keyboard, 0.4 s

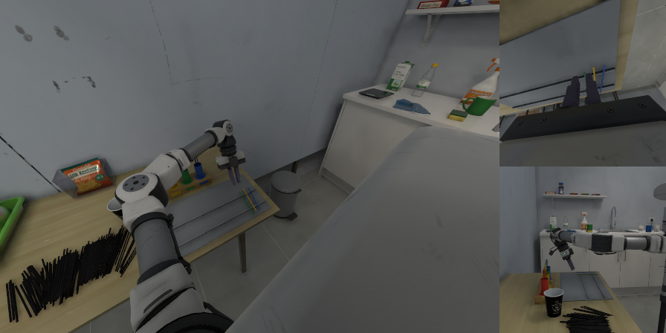R -60 509 511, 19 91 -36, 88 0 47, 13. Base. Camera 568, 0 64 77, 100 0 0

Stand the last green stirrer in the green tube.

> d3 f5 s2
